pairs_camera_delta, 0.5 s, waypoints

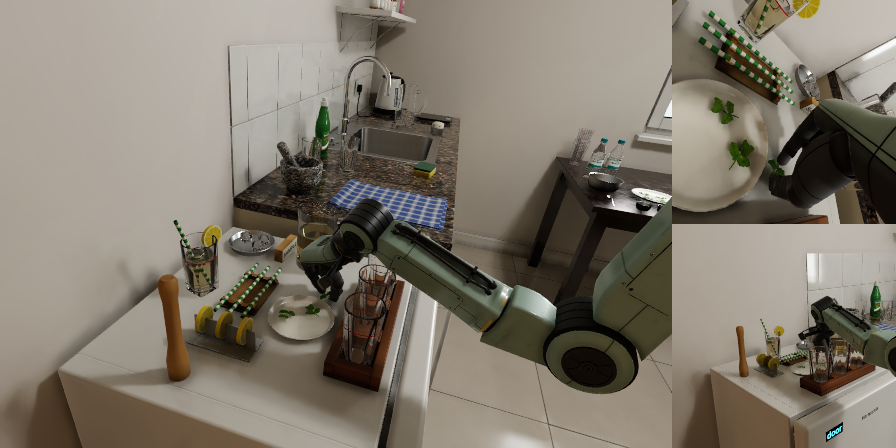R -19 143 838, 14 76 63, -70 -37 61, 6, tips 19 37 148, 21 73 150, 8 52 84, -13 50 75. Camera 527, 9 -89 -45

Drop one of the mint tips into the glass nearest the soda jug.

position x=-22 y=-12 z=+22 rotation rx=+2.1 ry=-15.5 rz=-7.4 grip=-3 thumb thumb_x=+1 thumb_y=+3 thumb_z=+0 index index_x=+0 index_y=-2 index_z=+0 middle middle_x=+0 middle_y=+0 middle_z=+0 ring ring_x=+0 ring_y=+0 ring_z=+0
